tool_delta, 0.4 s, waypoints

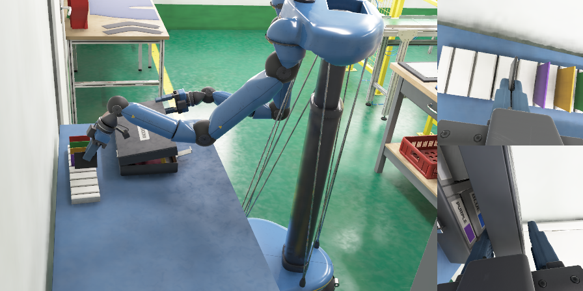R -182 1001 2048, -95 22 -22, -21 -98 -5, 52. L -395 999 1595, -48 86 -14, -27 0 96, 6. Base. Camera 1102, 4 50 87, 100 -8 0

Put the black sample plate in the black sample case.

R501515502506500500499 L489409460495499509498 B500500500
